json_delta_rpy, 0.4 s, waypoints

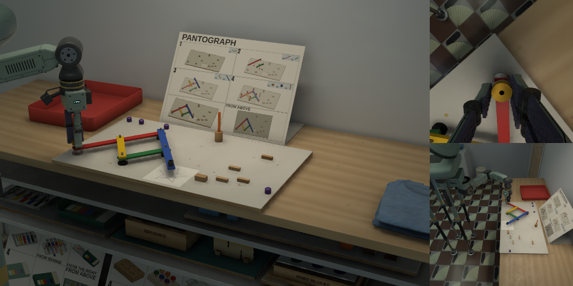R 634 9 59, 0 0 -100, 69 72 0, 26. Base. Camera -768 -976 753, 85 35 -39, 38 -92 0

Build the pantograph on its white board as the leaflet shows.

{"arm": {"position": {"x": 0.2, "y": -0.1, "z": 0.1}, "rotation": {"roll": 0.0, "pitch": 0.0, "yaw": -1.1}, "grip": 0.31}}
